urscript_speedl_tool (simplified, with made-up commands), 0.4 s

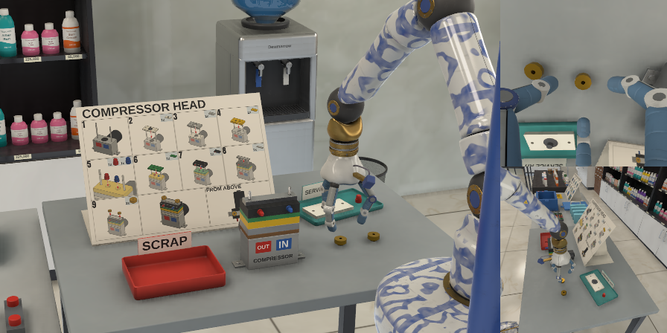R 197 735 1609, 1 100 1, -100 1 1, 66, tips 0 -42 147, 35 20 147, -35 20 146. Base. Camera 797, 0 36 93, 100 -1 0

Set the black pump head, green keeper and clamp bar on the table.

speedl(in_tool([0.016, 0.040, -0.216, 0.00, 0.00, 0.35]), a=5)
rq_move(79)
set_thumb([0.000, -0.020, 0.000])
set_index([0.016, 0.012, 0.000])
set_middle([-0.018, 0.011, 0.000])
set_base([0.000, 0.000, 0.000])
